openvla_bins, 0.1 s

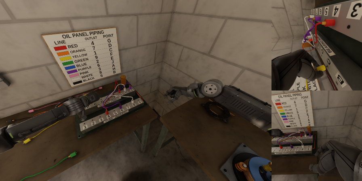R 172 48 534, -65 69 33, -21 -58 79, 17, tips 13 19 105, 13 60 105, 5 36 62, -8 34 56, -18 33 50. L -281 55 649, -47 6 88, -80 40 -45, 5, tips 14 -27 105, 13 -51 105, 6 -37 57, -9 -35 50, -18 -34 45. Base. Head 0 42. Camera 571, 0 -74 -67

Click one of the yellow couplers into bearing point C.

128 128 128 128 128 128 52 128 128 128 128 128 128 128 128 128 128 128 128 128 128 128 128 129 129 128 128 128 0 128 128 128 128 128 128 128 128 128 128 128 128 128 128 128 128 128 128 128 128
